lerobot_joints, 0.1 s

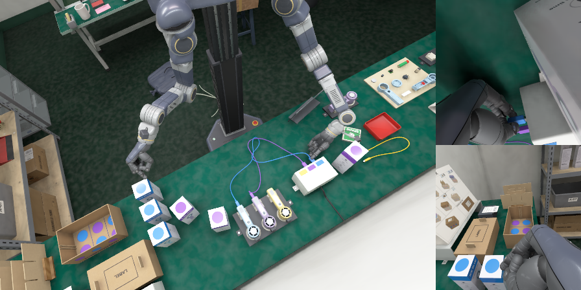R joints 89 12 -48 113 -1 -67 72, 419 -525 306, 71 -3 -71, -6 -100 -1, 0, tips 21 44 80, 17 46 124, 7 44 74, -10 40 66, -22 39 60. L joints 44 32 -53 37 83 -67 84, 522 189 41, 41 -91 -10, 19 -2 98, 0, tips 17 -37 125, 21 -55 126, 5 -43 114, -10 -41 57, -22 -41 51. Torso joints 746. Base. Camera 804 -266 1111, -44 5 -90, 35 93 -12
{"right_j1.pos": 89.4, "right_j2.pos": 12.5, "right_j3.pos": -48.4, "right_j4.pos": 113.4, "right_j5.pos": -1.4, "right_j6.pos": -67.3, "right_j7.pos": 72.3, "right_grip.pos": 0, "right_thumb_x.pos": 20.6, "right_thumb_y.pos": 43.5, "right_thumb_z.pos": 80.4, "right_index_x.pos": 17.4, "right_index_y.pos": 46.3, "right_index_z.pos": 124.0, "right_middle_x.pos": 6.6, "right_middle_y.pos": 43.8, "right_middle_z.pos": 73.9, "right_ring_x.pos": -9.9, "right_ring_y.pos": 40.4, "right_ring_z.pos": 65.9, "right_little_x.pos": -22.1, "right_little_y.pos": 39.0, "right_little_z.pos": 59.9, "left_j1.pos": 44.1, "left_j2.pos": 32.3, "left_j3.pos": -53.2, "left_j4.pos": 36.9, "left_j5.pos": 82.6, "left_j6.pos": -66.9, "left_j7.pos": 84.0, "left_grip.pos": 0, "left_thumb_x.pos": 16.6, "left_thumb_y.pos": -36.9, "left_thumb_z.pos": 124.6, "left_index_x.pos": 20.9, "left_index_y.pos": -54.6, "left_index_z.pos": 126.4, "left_middle_x.pos": 5.0, "left_middle_y.pos": -43.0, "left_middle_z.pos": 113.9, "left_ring_x.pos": -10.1, "left_ring_y.pos": -41.0, "left_ring_z.pos": 56.6, "left_little_x.pos": -21.6, "left_little_y.pos": -41.2, "left_little_z.pos": 51.2, "t1.pos": 746.1, "forward.pos": 0.0, "left.pos": 0.0, "turn_left.pos": 0.0}

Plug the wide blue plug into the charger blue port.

{"right_j1.pos": 89.4, "right_j2.pos": 12.5, "right_j3.pos": -48.4, "right_j4.pos": 113.4, "right_j5.pos": -1.4, "right_j6.pos": -67.3, "right_j7.pos": 72.4, "right_grip.pos": 0, "right_thumb_x.pos": 20.5, "right_thumb_y.pos": 43.7, "right_thumb_z.pos": 80.3, "right_index_x.pos": 16.7, "right_index_y.pos": 48.3, "right_index_z.pos": 125.0, "right_middle_x.pos": 6.6, "right_middle_y.pos": 43.8, "right_middle_z.pos": 73.8, "right_ring_x.pos": -10.0, "right_ring_y.pos": 39.8, "right_ring_z.pos": 66.6, "right_little_x.pos": -22.5, "right_little_y.pos": 39.2, "right_little_z.pos": 60.0, "left_j1.pos": 43.9, "left_j2.pos": 32.5, "left_j3.pos": -53.0, "left_j4.pos": 36.7, "left_j5.pos": 82.8, "left_j6.pos": -66.7, "left_j7.pos": 84.0, "left_grip.pos": 0, "left_thumb_x.pos": 21.1, "left_thumb_y.pos": -54.1, "left_thumb_z.pos": 118.4, "left_index_x.pos": 19.7, "left_index_y.pos": -36.2, "left_index_z.pos": 118.5, "left_middle_x.pos": 4.5, "left_middle_y.pos": -46.1, "left_middle_z.pos": 116.9, "left_ring_x.pos": -10.2, "left_ring_y.pos": -41.1, "left_ring_z.pos": 56.2, "left_little_x.pos": -21.0, "left_little_y.pos": -40.5, "left_little_z.pos": 51.2, "t1.pos": 746.1, "forward.pos": 0.1, "left.pos": -0.1, "turn_left.pos": 0.0}
